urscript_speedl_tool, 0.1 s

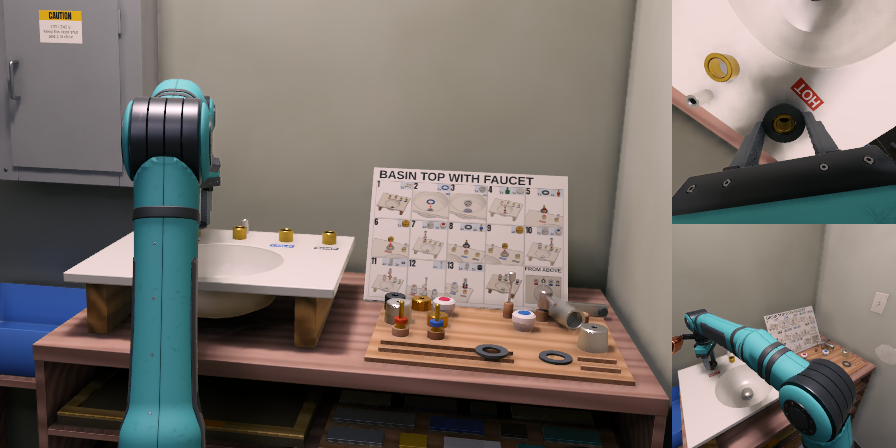R -292 355 1635, 0 100 0, -63 0 -78, 54. Base. Camera 1328, 1 21 98, 100 -3 0

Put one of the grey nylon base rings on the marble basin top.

speedl(in_tool([-0.002, 0.001, 0.022, 0.00, 0.00, 0.00]), a=5)
rq_move(149)
set_base([0.000, 0.000, 0.00])
